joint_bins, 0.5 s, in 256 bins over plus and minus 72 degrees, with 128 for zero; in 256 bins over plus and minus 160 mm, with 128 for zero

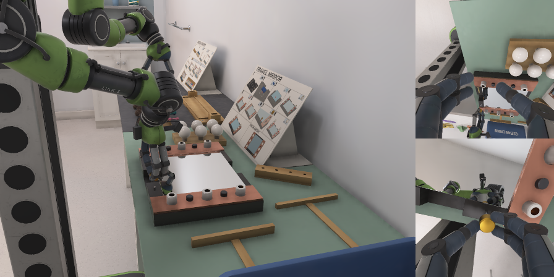R joints -26 -32 103 41 -71 82, 186 -99 86, 1 -3 -100, 34 -94 3, 14, tips 0 -15 145, 12 17 146, -12 16 146. L joints 58 -16 112 41 -98 129, 263 358 219, -15 -40 -91, 98 -14 -10, 33, tips 0 25 145, 12 -24 147, -12 -24 146. Torso joints 837. Base. Camera 90 -908 505, 27 89 -37, 96 -28 3

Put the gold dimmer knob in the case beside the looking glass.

128 129 124 129 130 126 1 128 128 129 128 128 128 128 128 128 128 128 128 128 128 128 65 128 128 128 128 128 128 128 128 128 128 128 128 128
